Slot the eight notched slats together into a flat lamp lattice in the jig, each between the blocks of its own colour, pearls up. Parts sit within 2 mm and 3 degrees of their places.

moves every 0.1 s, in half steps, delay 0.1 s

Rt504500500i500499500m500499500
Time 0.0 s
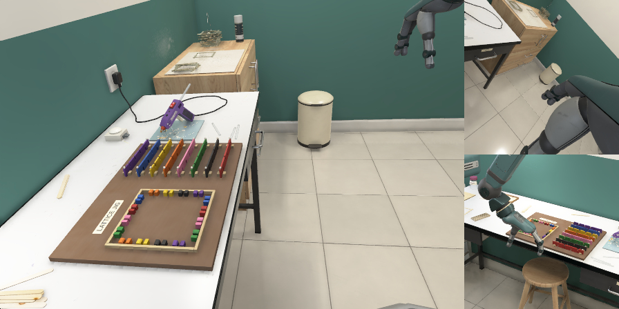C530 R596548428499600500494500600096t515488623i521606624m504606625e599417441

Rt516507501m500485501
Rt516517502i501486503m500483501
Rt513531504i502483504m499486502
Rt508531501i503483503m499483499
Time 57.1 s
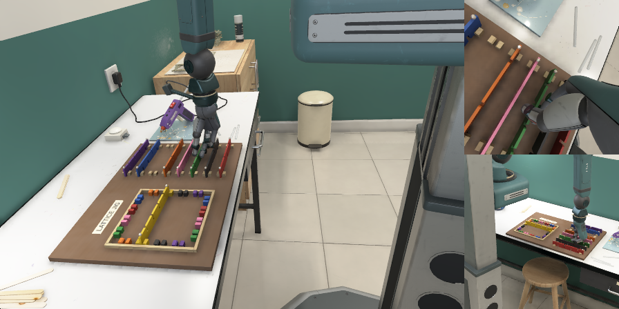C530 R473604438481579441530561573000t542551618i520548621m506540564e490459435

Rt495500501
Rt495500501
Rt495499501i500499500
Rt495498501i500499499
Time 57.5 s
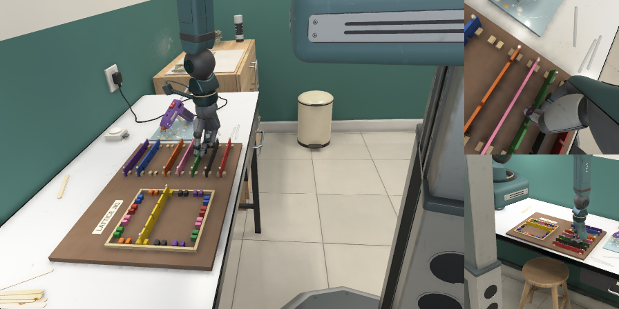C530 R473604438481579441530561573000t537550619i520548621m506540564e490459435

Rt495498501
hold
hold
R500492500
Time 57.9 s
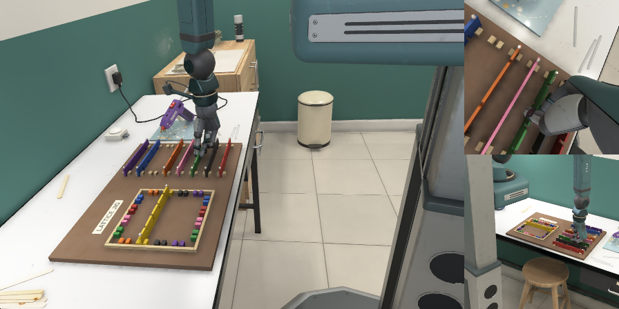C530 R473604438481579441530561573000t536549619i520547621m506540564e490459435

R500484500
R500468500
R497456497500498500500
R492454478500484500500
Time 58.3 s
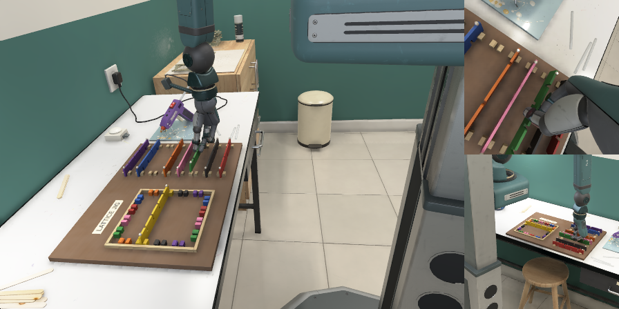C530 R473599438481579441530561573000t536549619i520547621m506540564e491455435

R486462455500470500500
R480478431500456500500
R475492417500446503500
R473498414500440503500
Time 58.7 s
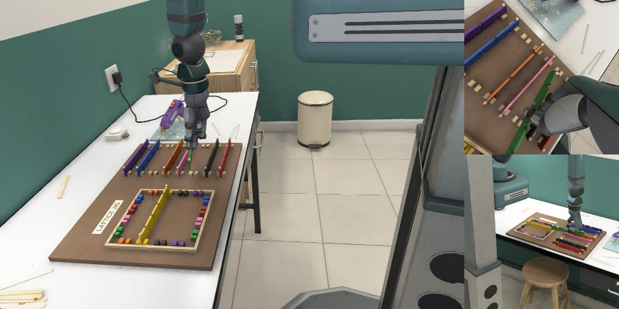C530 R470593426497579438510562578000t536549619i520547621m506540564e488447427

R474500412498438501500
R473500414500440503500
R473500411500440503500
R473500411500438503500
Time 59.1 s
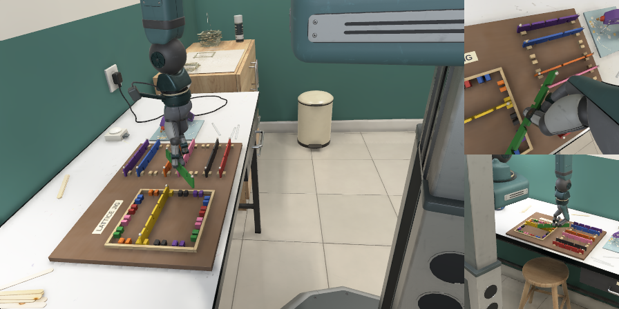C530 R465593407523579443472561574000t536549619i520547621m506540564e480447413

R473500411500438503500
R475500409498438501500
R475500409500440500500
R477500415500444503500
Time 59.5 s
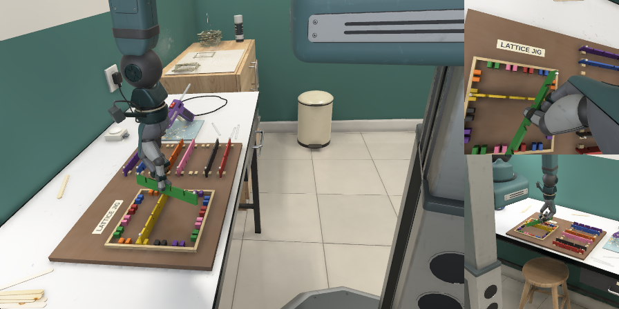C530 R460593387546579460441561553000t536549619i520547621m506540564e475447395

R482502427500452503500
R485508447500464500500
R489514465500476500500
R496514483500488500500
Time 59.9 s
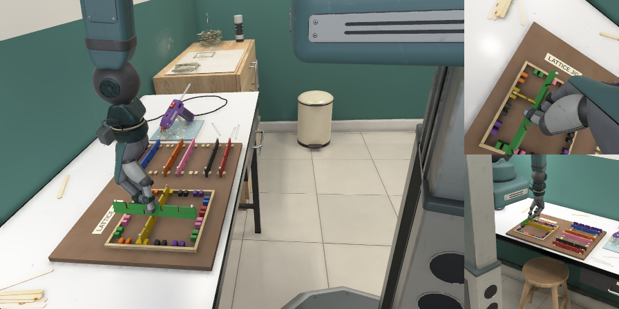C530 R456594374556580477426561530000t536549619i520547621m506540564e473449381

R499512493
hold
R500502500500500503500
hold
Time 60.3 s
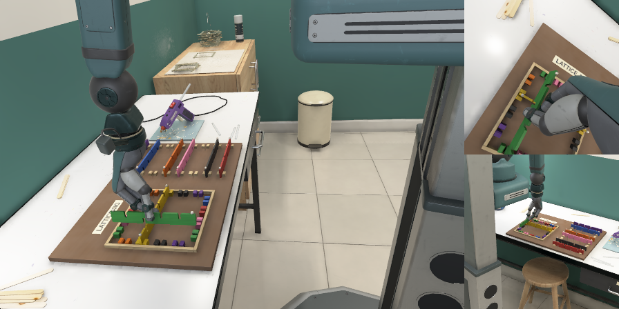C530 R456596372557580479425560528000t536549619i520547621m506540564e472452379

R500500500500500500500
hold
hold
R498504501
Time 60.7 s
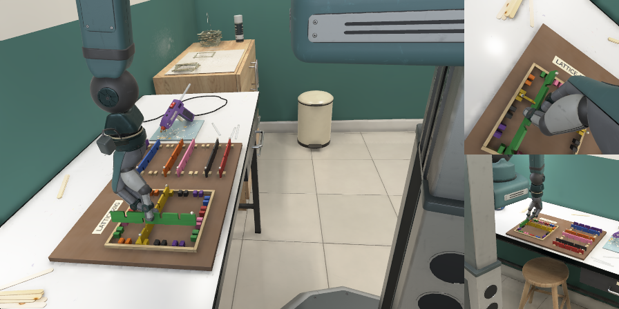C530 R456596372556580479425560527000t536549619i520547621m506540564e472451379

R497508503500500497500
R496514501
R497518500500500497500
R500516500
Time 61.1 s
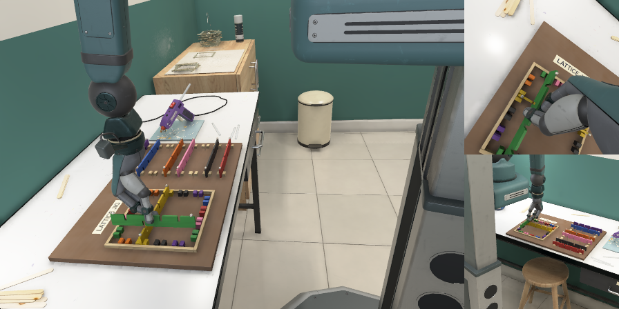C530 R455599372558579479426561527000t536549619i520547621m506540564e471454379

R500512500
R500510500
R500508500
hold
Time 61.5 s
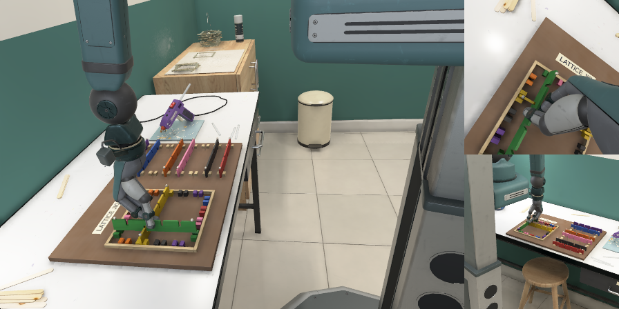C530 R455601372558579479426562527000t536549619i520547621m506540564e470457379

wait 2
R500502500
R500504500
R501504502
R501504502
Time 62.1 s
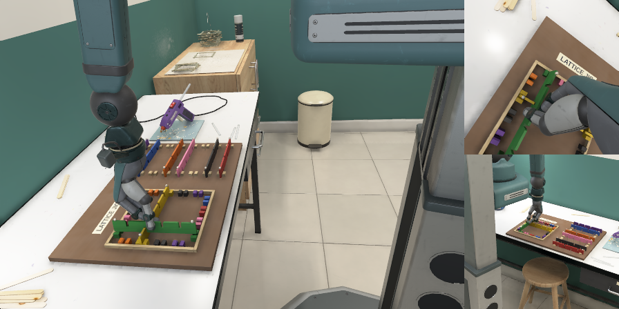C530 R455602372558579479426562527000t536549619i520547621m506540564e470457379

hold
hold
Rt503499500
Rt509499499
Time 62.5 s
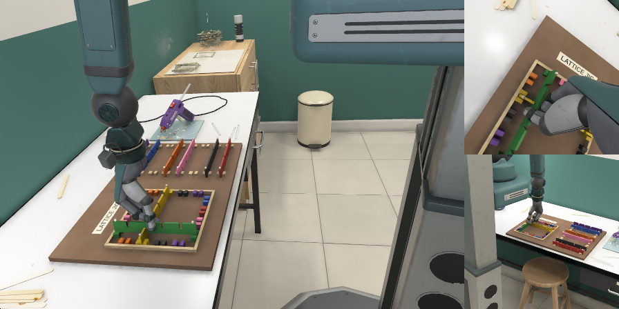C530 R455602372558579479426561527000t536549619i520547621m506540564e470458379

hold
Rt507500498
Rt504500499
Rt501500500
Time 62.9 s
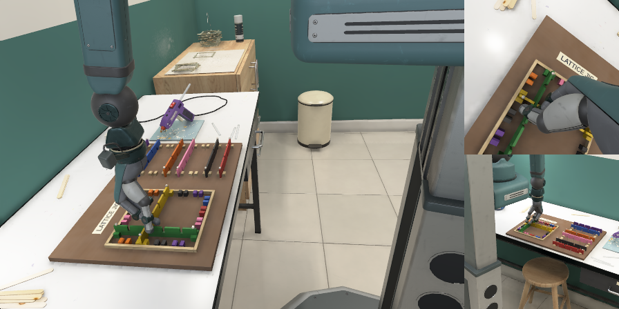C530 R455602372558579479426562527000t545548618i520547620m506540564e470458379

Rt498500501
hold
hold
R500490500
R498478501
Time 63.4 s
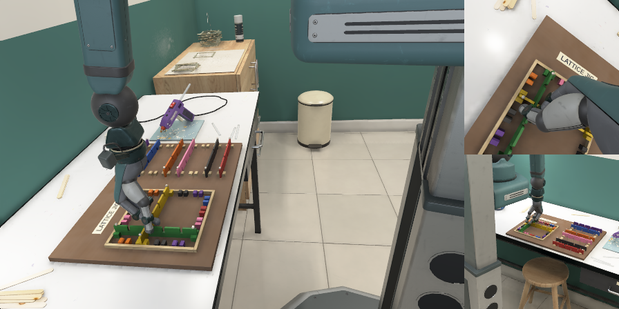C530 R456602372558579479426562527000t544548619i520547620m506540564e470458379

R496466508501506502500
R495460519500514500500
R486470543500528500500
R479486566500544500500
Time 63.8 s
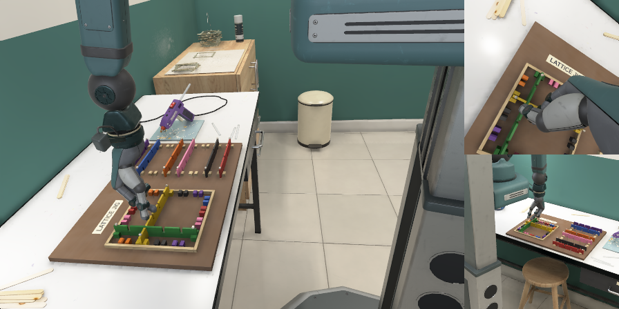C530 R454595375556579475428561533000t544548619i520547620m506540564e472452381

R475496580500552497500
R472500583500554497500
R474502581500554500500
R474500581500554500500
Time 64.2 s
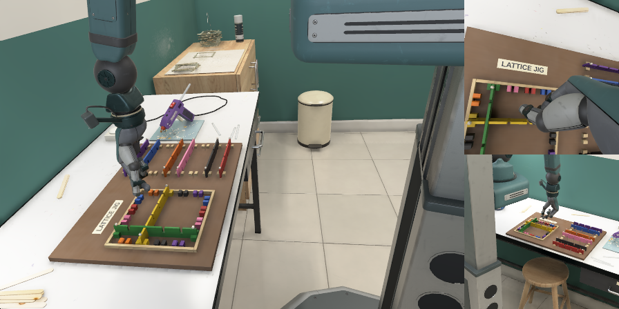C530 R448594392543579455447562558000t544548619i520547620m506540564e473451394

R474500581500552500500
R474500581502550499500
R475500580502550499500
R475500580502550499500
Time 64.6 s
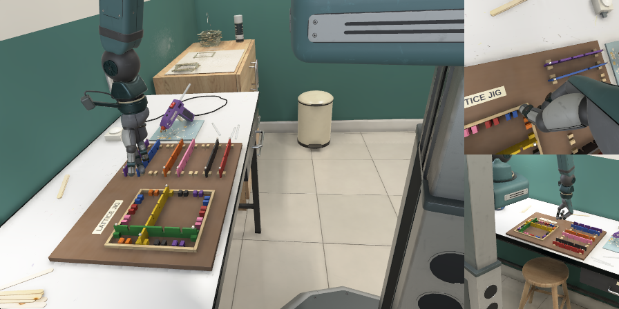C530 R442594410523579443475562575000t544548619i520547620m506540564e475454406

R474500578502548499500
R474500578502546499500
R474500578502544499500
R474500578502544499500
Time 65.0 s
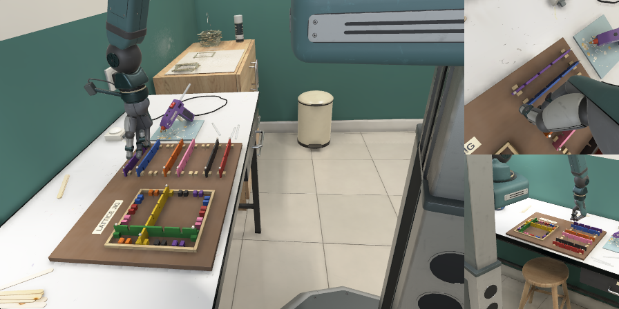C530 R435594427502579438504561579000t544548619i520547620m506540564e478458416

R476502572502542499500
R478506562502536499500
R484514544501524502500
R490520526501514502500
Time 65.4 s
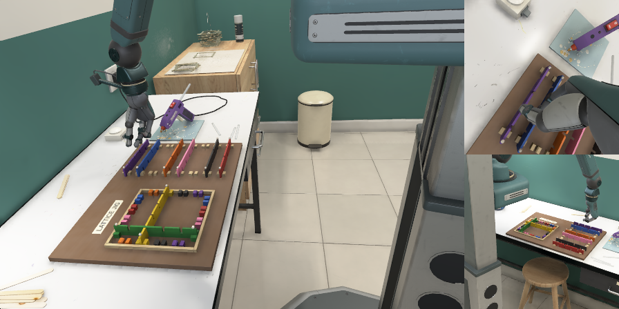C530 R430595442485579441527561574000t544548619i520547620m506540564e480465423

R496520511500508500500
R498516501
R499508498
hold
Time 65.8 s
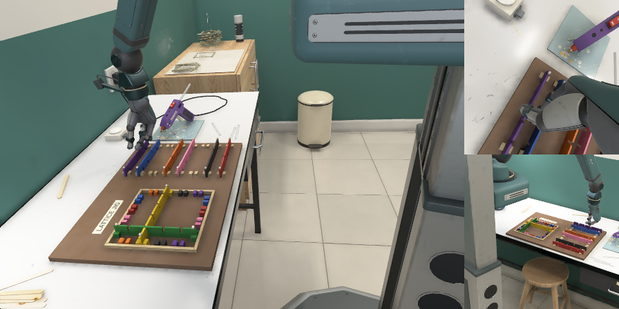C530 R429599444482579442531561573000t544548619i520547620m506540564e480470424

R500500500
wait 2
R501506502
R503512500
R503518500
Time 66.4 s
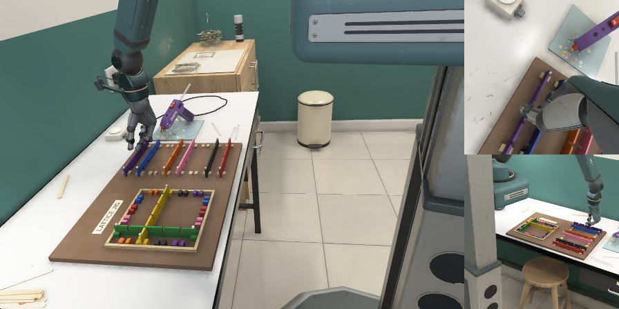C530 R429600444482579442531561573000t544548619i520547620m506540564e480471424

R501520502
R498518501
R496512501
R497506500
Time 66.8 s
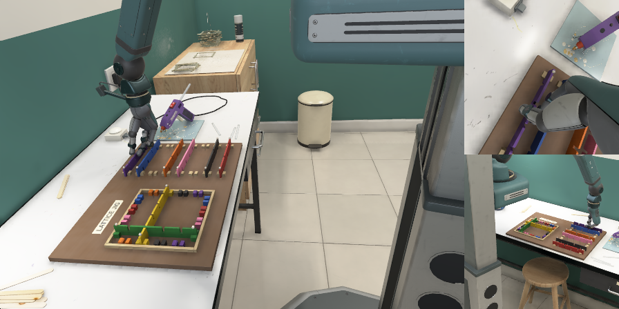C530 R429604445482579442531561573000t544548619i520547620m506540564e480475425

R497502500
R497500500
hold
hold
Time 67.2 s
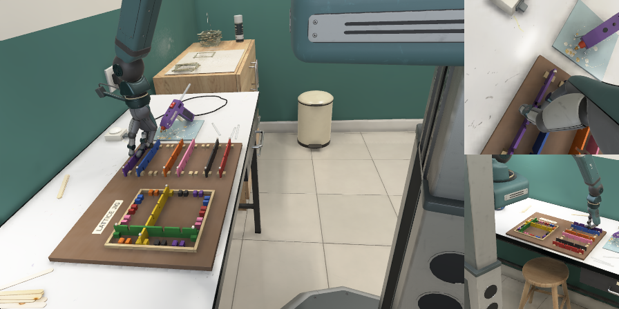C530 R428604445482579442531561573000t544548619i520547620m506540564e480476424

Rt497500500
hold
hold
Rt497500501
hold
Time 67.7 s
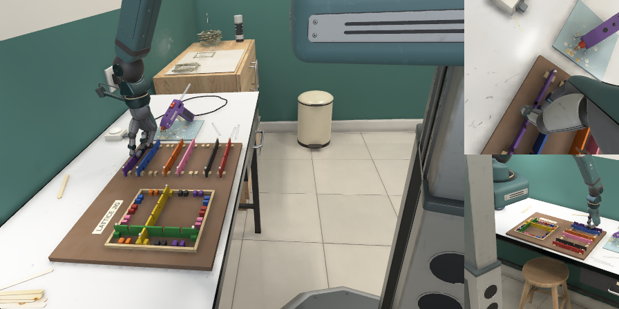C530 R428604445482579442531561573000t541548619i520547620m506540564e480476424

Rt497500501
Rt497500500
Rt497500500
Rt496499501i500499500
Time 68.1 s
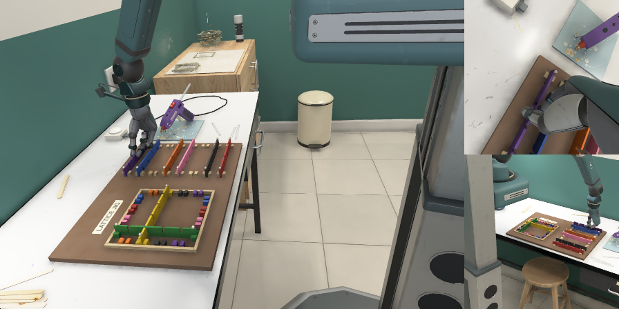C530 R428604445482579442531561573000t538548619i520547620m506540564e480476424

hold
hold
R500492500t498500500
R500484500
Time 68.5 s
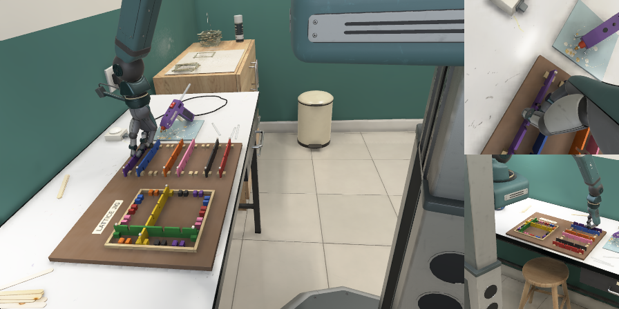C530 R428604445482579442531561573000t537547620i520546621m506540564e480476424

R500468500
R502456499500496500500
R507452489501484502500
R512458477500468503500
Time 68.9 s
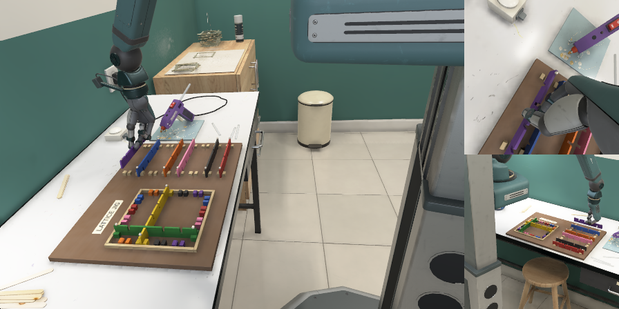C530 R429597444483579442528561574000t537547620i520546621m506540564e480469424

R519476464500452503500
R523492455500442503500
R523498453500438503500
R525500451500436503500
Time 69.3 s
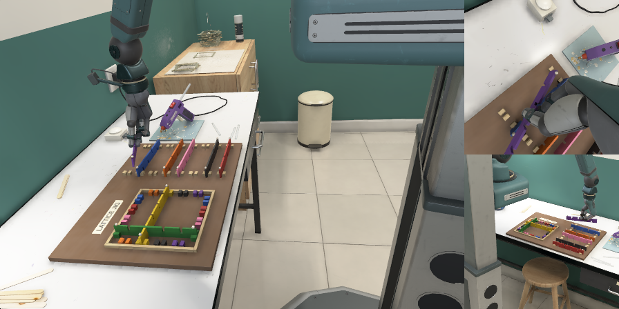C530 R434592436504579439498561579000t537547620i520546621m506540564e480460421

R525500451500436503500
R525500451503436503500
R526500450503434503500
R526500447501432502500
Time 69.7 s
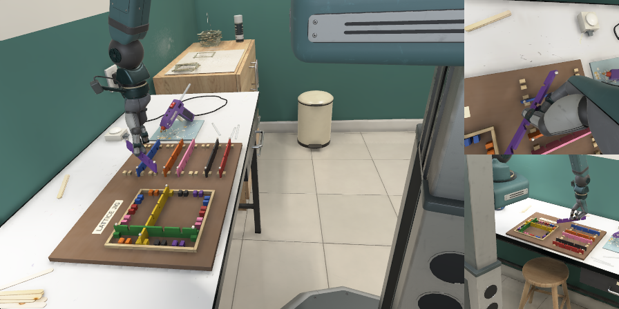C530 R440592425530580449459559569000t537547620i520546621m506540564e479456417

R525498448503432503500
R525498448503432503500
R528500446503432503500
R528500446504430502500
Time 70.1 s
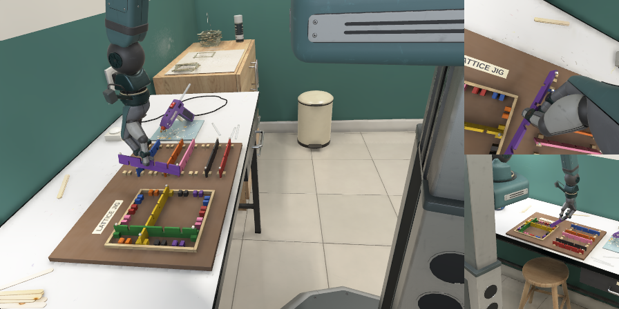C530 R446592415549582472428557540000t537547620i520546621m506540564e477452410

R528500446504430502500
R530500445504428502500
R530500445504428502500
R532500445504428502500
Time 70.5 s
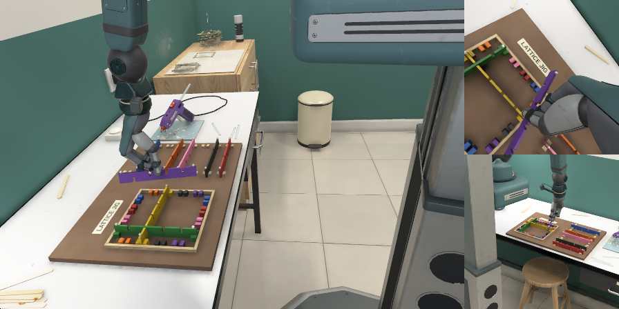C530 R453592404555584504416555498000t537547620i520546621m506540564e475449401

R532500445504426502500
R532500445504426502500
R535500445505426503500
R536500447505426503500
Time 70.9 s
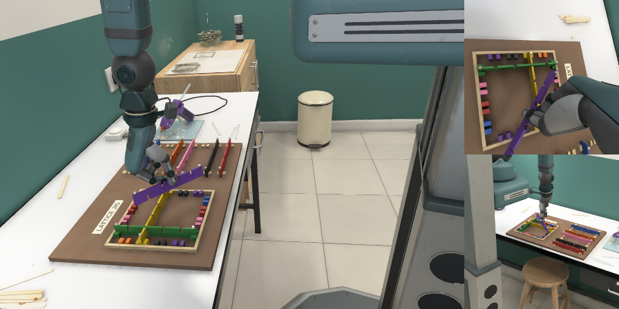C530 R460592393542584535429554455000t537547620i520546621m506540564e474446390

R533500452505430503500
R528504459504438502500
R521510469504454502500
R515514480503470500500
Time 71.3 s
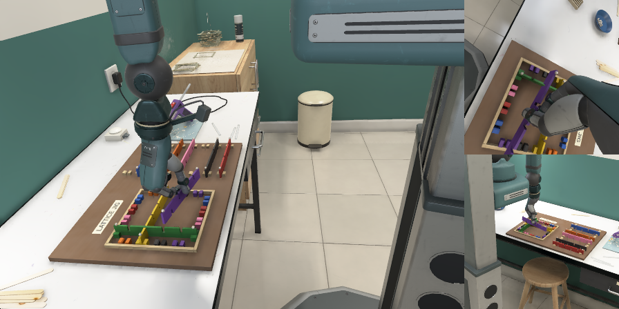C530 R465593384517583554458555428000t537547620i520546621m506540564e474445379

R508514488502484499500
R503512495500494500500
hold
R500502500
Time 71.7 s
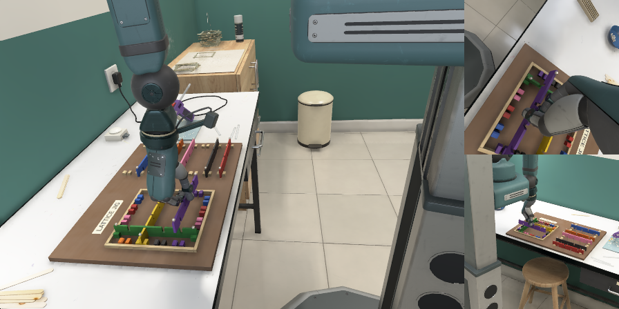C530 R467596382511582556466556425000t537547620i520546621m506540564e473448376

hold
hold
R500504500500500497500
R499508498499500496500
R497512500501500494500
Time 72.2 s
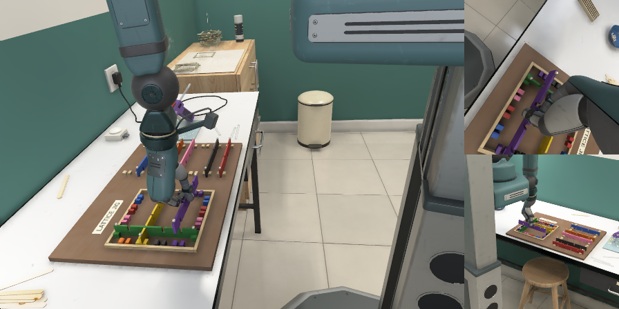C530 R467596382512582556466556425000t537547620i520546621m506540564e473448376

R497514500501500494500
R500516500
R500514500
R500512500
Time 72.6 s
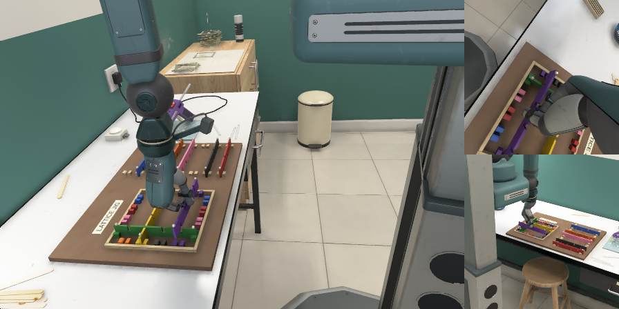C530 R466599382514581556468558425000t537547620i520546621m506540564e472452376

R500508500
R500504500
R500502500
hold
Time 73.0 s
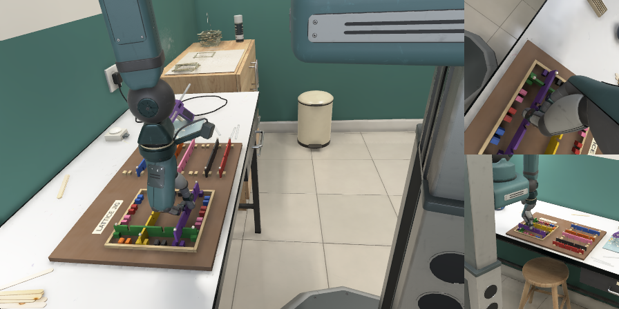C530 R466601382514581556468558425000t537547620i520546621m506540564e471453376

hold
R500502500500498500500
R500504500
R500506500t497499501
R500508500
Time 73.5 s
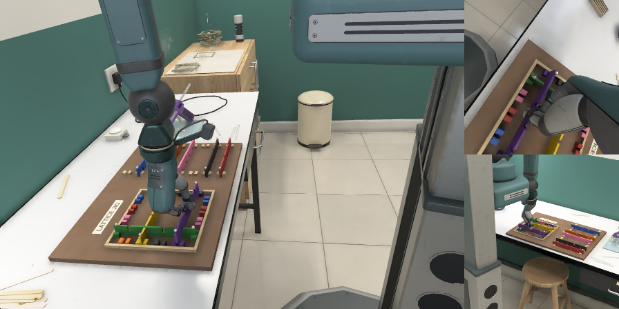C530 R466602382514581556469558425000t537547620i520546621m506540564e471454376

R500508500
R500506500
R500506500
hold
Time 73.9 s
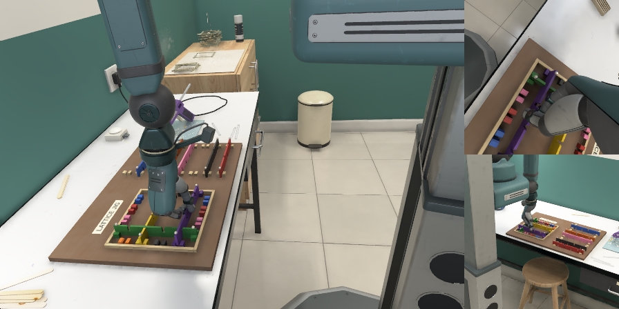C530 R466603382514581556469558425000t537546620i520546621m506540564e471456376

R500502500
hold
hold
Rt504499500
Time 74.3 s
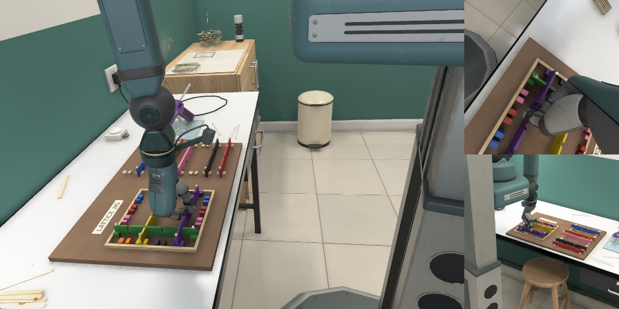C530 R466604382514581556469558425000t537546620i520546621m506540564e470456376

Rt509499499
hold
Rt507500498
Rt503500499
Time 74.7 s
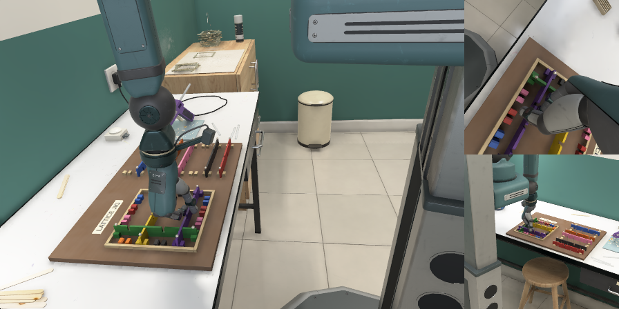C530 R466604382514581556469558425000t542545620i520546621m506540564e470456376

Rt499500500
hold
hold
hold
R498490501
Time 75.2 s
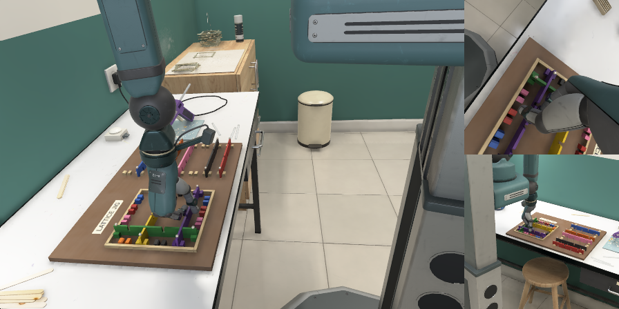C530 R466604382514581556469558425000t545546619i520546621m506540564e470456376

R497476503500502500500
R498462504499506498500
R502454509499514498500
R506464523499536498500
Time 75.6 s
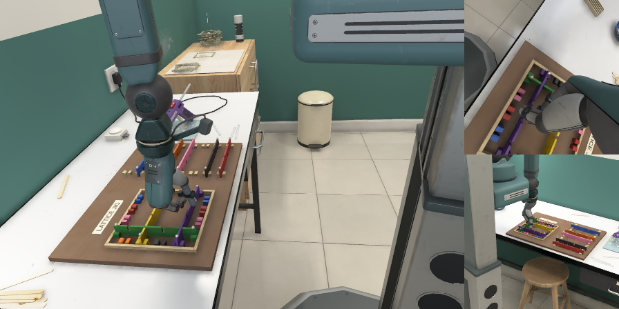C530 R466598382516581556466558426000t544546619i520546621m506540564e472452376

R510482541496560498500
R513494551496574498500
R518498553496580498500
R519500554496582498500
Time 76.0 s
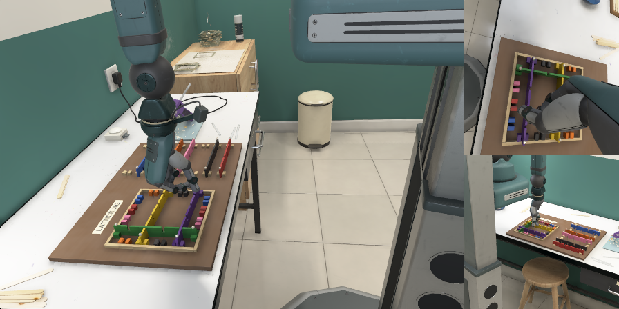C530 R469594391540582540437557447000t544546619i520546621m506540564e473447385

R519500554496582498500
R520500556496582498500
R521500558497582500500
R523500556497582500500
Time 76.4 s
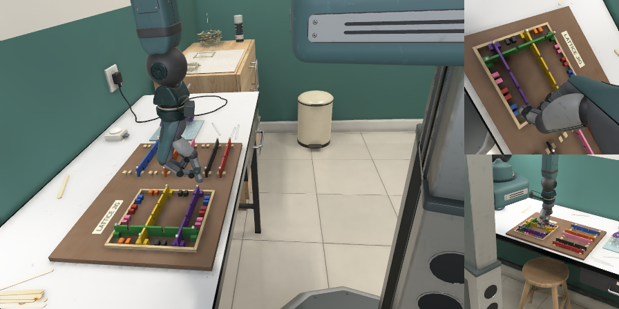C530 R475594401556582507418557493000t544546619i520546621m506540564e476447400

R524500555497584500500
R526500557497584500500
R527500555497584500500
R529500554497582500500
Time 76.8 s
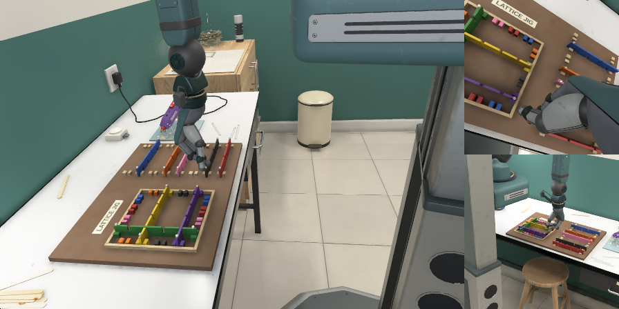C530 R480594412549582470430557543000t544546619i520546621m506540564e481447414

R528500552497582500500
R528500552497582500500
R529500551497580500500
R531500550499580498500
